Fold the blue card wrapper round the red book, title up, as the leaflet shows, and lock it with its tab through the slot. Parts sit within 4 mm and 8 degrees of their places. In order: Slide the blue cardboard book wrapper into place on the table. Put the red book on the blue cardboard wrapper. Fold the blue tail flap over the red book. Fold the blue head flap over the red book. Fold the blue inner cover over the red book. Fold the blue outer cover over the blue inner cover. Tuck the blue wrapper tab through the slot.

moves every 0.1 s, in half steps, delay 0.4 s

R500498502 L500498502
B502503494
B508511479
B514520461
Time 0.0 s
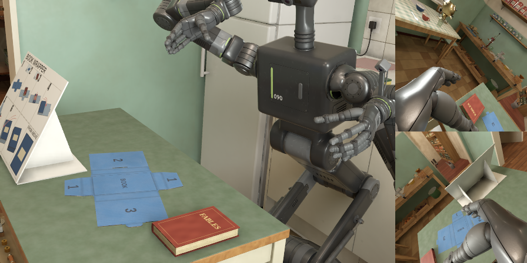C521 R494561588491544411405524521096t515488623i521606624m504606625r487607622l472604602e475554682 L576593501404528496492489599096t515512623i521394624m504394625r487393622l472396602e655647539

B519526450
B519526450
B514520462
B506509481
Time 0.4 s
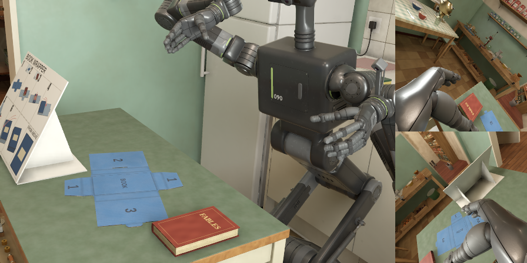C521 R491561590486543411407524527096t515488623i521606624m504606625r487607622l472604602e478554684 L569592498404528501498489599096t515512623i521394624m504394625r487393622l472396602e651647531

hold
hold
hold
hold
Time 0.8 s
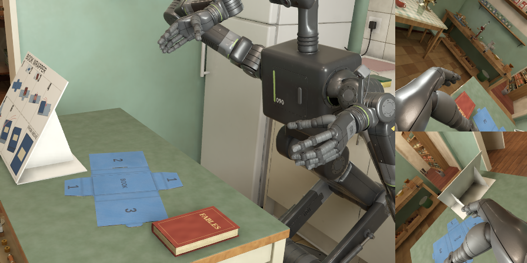C521 R488561588476544414410524537096t515488623i521606624m504606625r487607622l472604602e485554687 L554594489405528512509488599096t515512623i521394624m504394625r487393622l472396602e639647516

hold
hold
hold
hold
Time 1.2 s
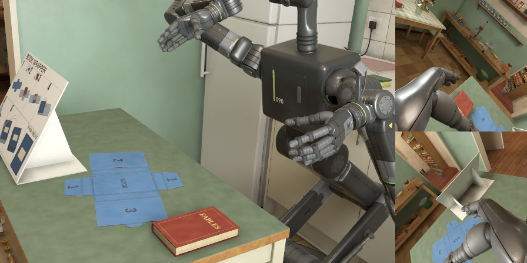C521 R488561591476544413410524536096t515488623i521606624m504606625r487607622l472604602e485554687 L555593492405528511508489599096t515512623i521394624m504394625r487393622l472396602e640647517

Lt500501500i500498500
Lt500507497i500492496m500495498r500498499
Lt498514492i500486492m500487492r500491495l500495497
Lt500520488i500480487m500484489r500488492l499491494
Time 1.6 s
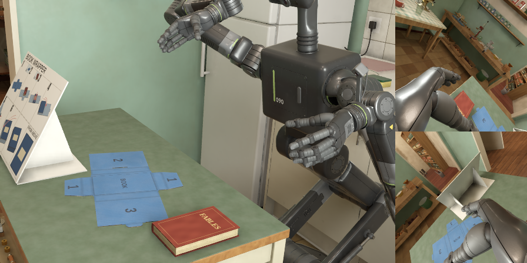C521 R488561591476544413410524536096t515488623i521606624m504606625r487607622l472604602e485554687 L555593491405528511508489599096t515512623i521394624m504394625r487393622l472396602e640647517

Lt500517487i500481485m500485488r500480486l498484486
Lt500511490i500489490r500485489l498484484
Lt500505494i500494493m500492493
Lr500496496
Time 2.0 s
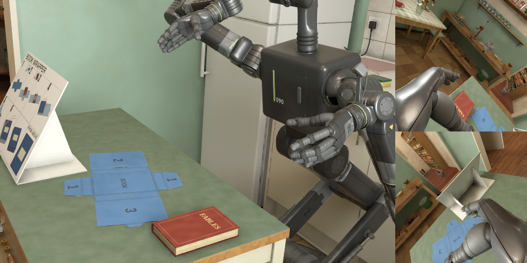C521 R488561590476544413410524536096t515488623i521606624m504606625r487607622l472604602e485554687 L555593491405528511508489599096t514525616i521382619m504383618r487386617l472392600e640647517

Ll499497496
Rm500499500 Ll499497496
Ri498500500m500485500r500492501l500499501
Ri496500500m500453485r500462496l502480507
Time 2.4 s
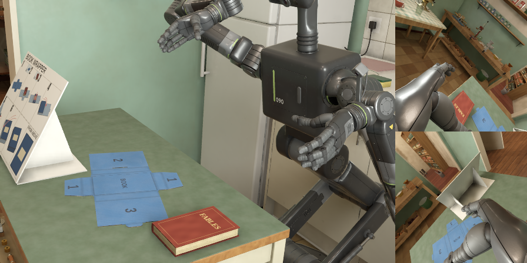C521 R488561591476544413410524536096t515488623i521606624m504606625r487607622l472604602e485554687 L555593491405528511508489599096t515536606i521371607m504371609r487370606l470378587e640647517

Ri495500500m501445465r502437471l505448498
Rm502458453r502446450l507437471
Ri498500500m502482464r502473451l505458452
Rr501495473l502486464
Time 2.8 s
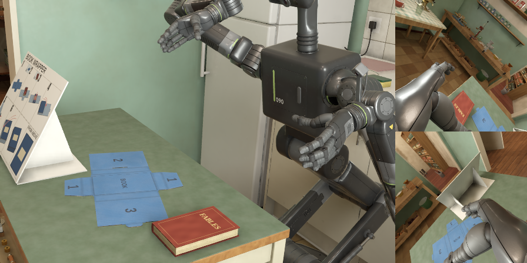C521 R488561591476544413410524536093t515488623i519606624m504586624r487593623l472599605e485554687 L555593491405528511508489599096t515536606i521370607m504370608r487369605l470378587e640647517

Rl500501482
Rr500501497l500501496
R500500500l500501497
R504504497499498496500l501500498
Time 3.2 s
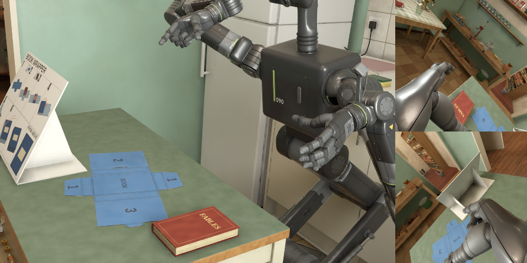C521 R488561591476544413410524537072t515488623i516605624m506544576r490540569l478538566e485554687 L555593491405528511508489599096t515536606i521370607m504370608r487369605l470378587e640647517

R509510491498496488500
R516518482497492478500
R524526470494488471500e493508493
R531534463493486461500e492510489
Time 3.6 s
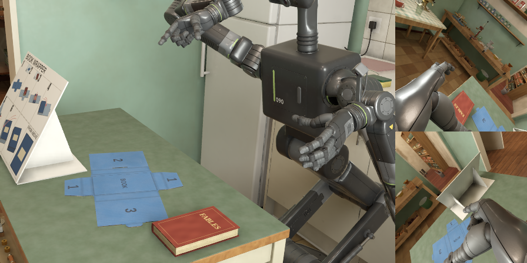C521 R488561590477544413410524536072t515488623i516605624m506543575r490540566l478539560e485554687 L555593491405528511508489599096t515536606i521370607m504370608r487369605l470378587e640647517

R543538460491484451500e491512491
R553536457490482439500e486522486
R564532451486482429500e486522484
R572524450485484417500e483528480
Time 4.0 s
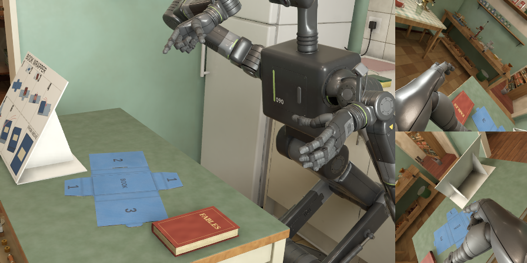C521 R493566585491544411414542529072t515488623i516606624m506543575r490540566l479539560e483555685 L555593491405528511508489599096t515536606i521370607m504370608r487369605l470378587e640647517

R578512449483488407500e483530478
R578496449482492395500e483536476
R574476448481496388500e483540476
R562456447482502379500e482542474
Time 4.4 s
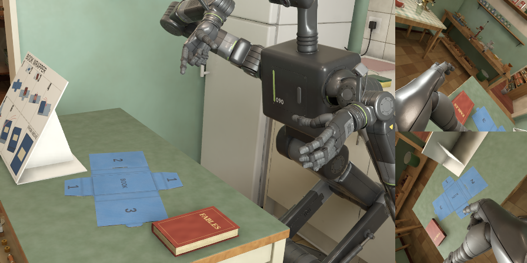C521 R506573575519533408440578515072t515488623i515606624m506543575r490540566l479539560e481559681 L555593491405528511508489599096t515536606i521370607m504370608r487369605l470378587e640647517

R541436446485506371500e482546474
R515418446486512365500e484548472
R485408446487516358500e484556472
R452412446491520358500e486558470
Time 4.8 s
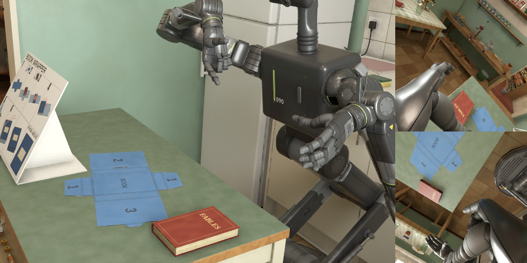C521 R520568564534500406508600503072t515488623i515606624m506543575r490540566l479539560e477566677 L555593491405528511508489599096t515536606i521370607m504370608r487369605l470378587e640647516

R416420445492524354500e488560469
R388438445496526353500e490562467
R364464448499528355500e493562465
R350496454503530356500e495564466
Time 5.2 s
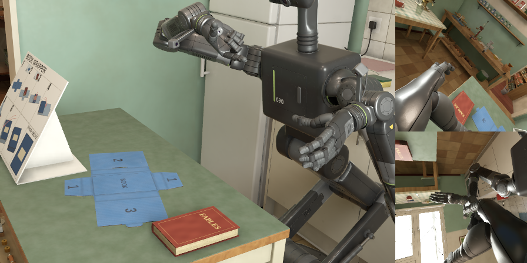C521 R518551553508471405584553491072t515488623i515606624m506543575r490540566l479539560e475575671 L555593491405528511508489599096t515536606i521370607m504370608r487369605l470378587e640647517

R345530458507532360500e498564470
R352564465512532365500e502564467
R363596470517532369500e504560469
R384624477520532376500e506560471
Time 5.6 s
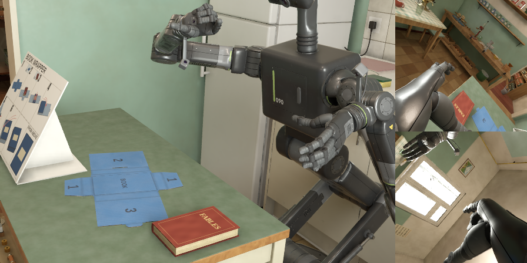C521 R491543542465485408588461473072t515488623i515606624m506543575r490540566l479539560e473586665 L555593491405528511508489599096t515536606i521370607m504370608r487369605l470378587e640647517

R407644486522530382500e506558473
R432652493525528390500e509554475
R458654502529526397500e511550478
R481648507530522407500e511544480
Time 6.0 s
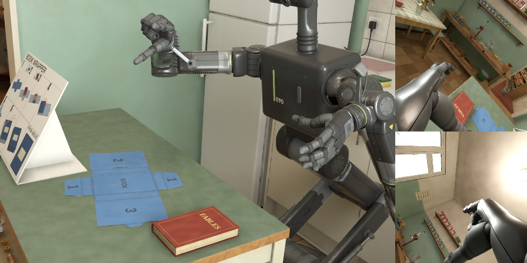C521 R464562536454533418520414454072t515488623i515606624m506543575r490540566l479539560e473597659 L555593491405528511508489599096t515536606i521370607m504370608r487369605l470378587e640647517

R502640514529520417500e512540482
R512626517529516428500e510536485
R523608519528514436500e510530487
R527588519525510446500e509524489
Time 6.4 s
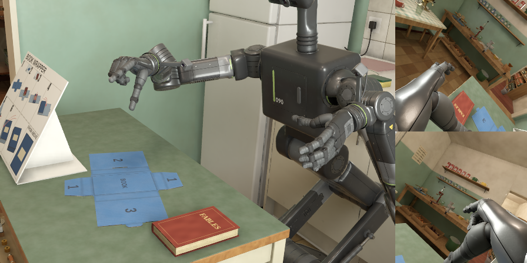C521 R455594536479572434453433442072t515488623i515606624m506543575r490540566l479539560e475607655 L555593491405528511508489599096t515536606i521370607m504370608r487369605l470378587e640647517

R529568518520508457500e507520491
R526554517518504465500e507516493
R518536514513504476500
R511520509508502485500
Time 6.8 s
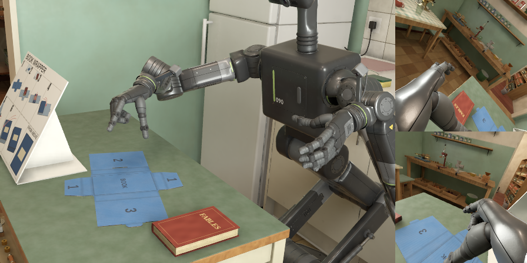C521 R460617539510585449426472439072t515488623i515606624m506543575r490540566l479539560e477613653 L555593491405528511508489599096t515536606i521370607m504370608r487369605l470378587e640647517

hold
hold
hold
hold
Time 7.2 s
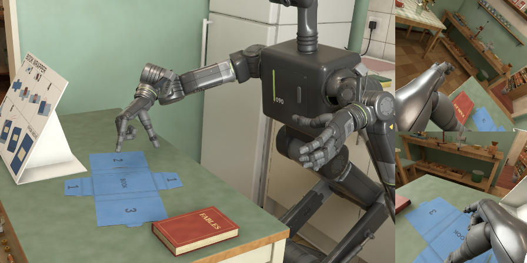C521 R465626542525586456420492440072t515488623i515606624m506543575r490540566l479539560e478616652 L555593491405528511508489599096t515536606i521370607m504370608r487369605l470378587e640647517

hold
R501496506
hold
R501496504
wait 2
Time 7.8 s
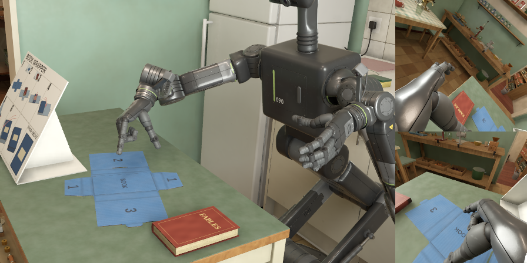C521 R465626542525586457420493440072t515488623i515606624m506543575r490540566l479539560e478616652 L555593491405528511508489599096t515536606i521370607m504370608r487369605l470378587e640647517

R496518499502500498500 L496498501499506496500t500495505i500505505m500505505r500505504l501502502
R489538495503500496500 L494498499499514492500
R485562490505500493500 L488500498496524488500i500505504r500505504
R482568488503500494500 L483502496496532484500i500502501m500501500
R485564490503500496500 L479502495493536481500t500492504i500505503m500502501
R489550493501500496500 L479500495491536481500t500499501i500499500m500499500
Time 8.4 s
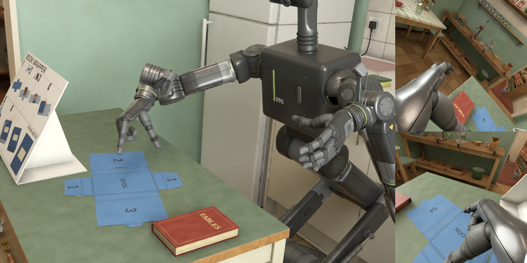C521 R464628542526587457420494440072t515488623i515606624m506543575r490540566l479539560e479617651 L554593491405530513511489599096t515534609i521372609m504372610r487372607l471380589e640645516

R496534497502500498500 L479500497489536481500t500495503i500503502m500502502
R498522500 L481502496490536483500t500503499i500499500m500500501
R498514502 L479502497490536483500
R501514504 L479502497490536483500i500498499
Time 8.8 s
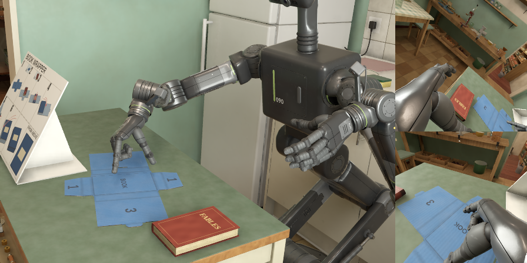C521 R461641539530587460420499439072t515488623i515606624m506543575r490540566l479539560e481621649 L551594490414540532530490595096t515528613i521378613m504375613r487375609l472382591e642638510

R500510502 L477502497488536483500
R500508502 L477502497486536486500
R500506502 L477504497484536486500
R503506504 L478504499484536488500
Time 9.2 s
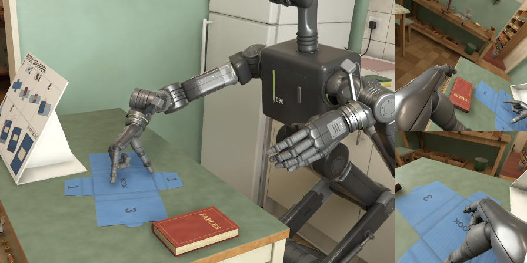C521 R461645539530587460420500440072t515488623i515606624m506543575r490540566l479539560e482623649 L548596490430553548552491585096t515530613i521377613m504375614r487375609l472382591e642629503

R501502504 L478504499484536488500
R501504504 L478502499482536488500e448478477
L476502499483536490500
Ri499500500 L474504501481536491500
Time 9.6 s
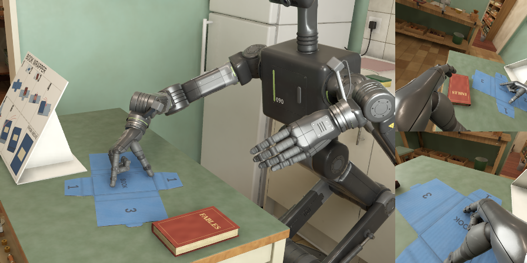C521 R461648539530587460420500440072t515488623i515606624m506543575r490540566l479539560e482624649 L544597489449564558570492571096t515530612i521376612m504375614r487375609l471382591e638619497

R503502504 L476504501481536492500
R504502503t498501500 L478504501481536492500
R505502505 L478504501481536494500
R507504505500498500500t498500500 L476506501479536495500
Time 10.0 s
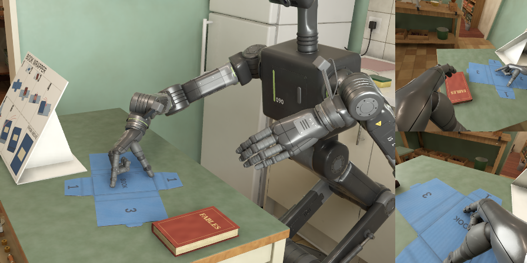C521 R461648539531586460420500439072t516487623i516606624m506543575r490540566l479539560e482624649 L540599489470574560585493552096t515530612i521376612m504375614r487375609l471382591e627615493

R507504507t498500500 L476506501479534497500
R509504509500496500500 L478506501477534497500
R514504512i500499500 L478506503478536499500
R516502514500496500500t497499499 L478506503478538501500e467474496
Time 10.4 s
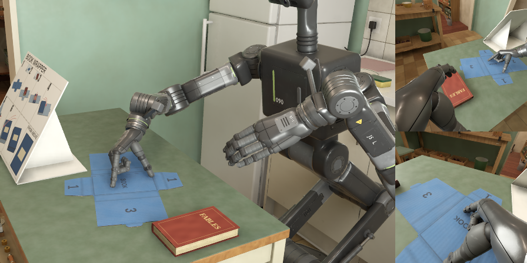C521 R461648539531587460420500439071t516488623i515606624m506543575r490540566l479539560e482624649 L536601488488582555595494530096t515530612i521376612m504375614r487375609l471382591e616612491

R518502516500494500500 L478506503480536501500e475474497
R519504518500492502500i500498501 L480506501478534503500
R523504519500492502500t497499500 L478508503478536505500
R525504521500492500500t496499500e497502521 L476508503478536505500e470484502
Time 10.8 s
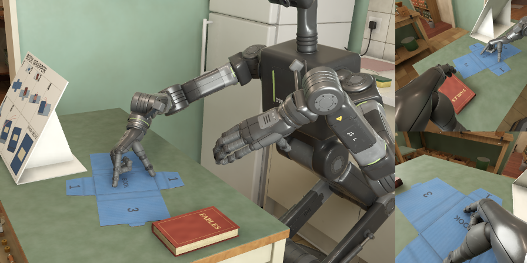C521 R463648540532586461422500438071t516488623i515606623m506543575r490540566l479539560e482625651 L532603488502590544600495506096t515530612i521376612m504375614r487375609l471382591e607609491

R527504521500490500500 L478508503481536507500e478480499
R525504523500490500500t496499499 L480508501481536507500e480482501
R527504523500490500500 L480510503481536509500
R527504523500490500500 L478510503481536511500
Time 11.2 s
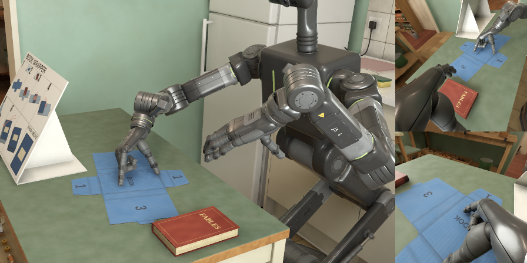C521 R466648543533587462425500434071t516488623i515606624m506543575r490540566l479539560e482625655 L528605487509595530598497482096t515530612i521376612m504375614r487375609l471382591e602605491

R525502523500490500500 L480510501482536513500
R527502523500490500500i499499500 L480510501482536513500
R530502524500490500500 L480514501483536512500
R532504526500490500500 L480516501484536514500
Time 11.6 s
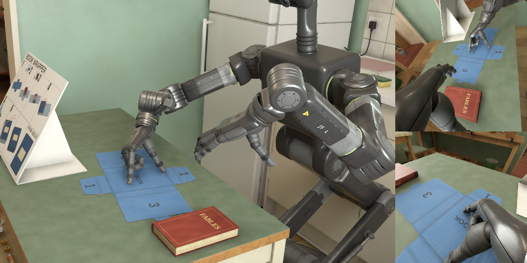C521 R471648547535587464429500430071t514488623i515605624m506543575r490540566l479539560e481625659 L524608486510598515591497459096t515530612i521376612m504375614r487375609l471382591e598603491

R534504530500488500500 L480516499484536514500
R537504531500486500500t499499500i500499500 L477518497486534516500
R536504529500486500500 L475522497488534516500
R532502526500488500500t499499500 L475526495488532516500
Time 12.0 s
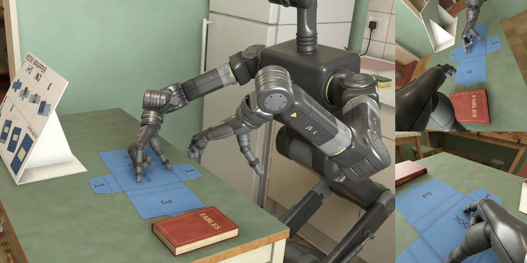C521 R476648551537587467433500425071t514488623i515605624m506543575r490540566l479539560e482626663 L519610486503600502579499438096t515530612i521376612m504375614r487375609l471382591e594603492

R522494517 L477528493490526513500
R509484509i500498501 L481530492495516509500
R501470508 L483534492499508504500
R498456516496502501500t500501500i500501500 L485540492
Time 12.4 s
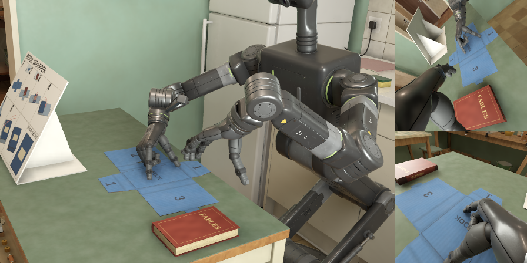C521 R483648556540587470440500420072t515487623i515606623m506543575r490540566l479539560e482627668 L514615484492599493562500421096t515530612i521376612m504375614r487375609l471382591e590605494

R494444543488506504500t501501501 L485546494
R486436575481512509500e504478590 L487548494
R481436597477514511500 L489544495
R480436608473516512500 L492538497
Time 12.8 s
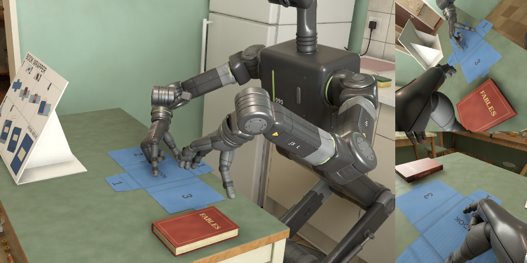C521 R484644558541587471441500419072t514487623i515604624m506543575r490540566l479539560e481625669 L510622482485599491553500415096t515530612i521376612m504375614r487375609l471382591e588607495

R480440608473516512500 L494536497
R480444604474514514500 L494532497
R482452589480512513500 L496526497
R487462568483508510500 L498520498
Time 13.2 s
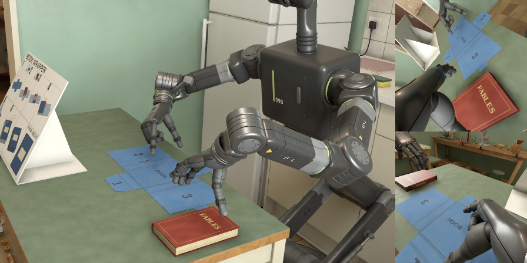C521 R481632572532584457436486425071t515488623i515606624m506543575r490540566l479539560e484620690 L507631481486599491553500415096t515530612i521376612m504375614r487375609l471382591e587610496

R493478539491504505500
hold
R500498500500500500500
L500498500
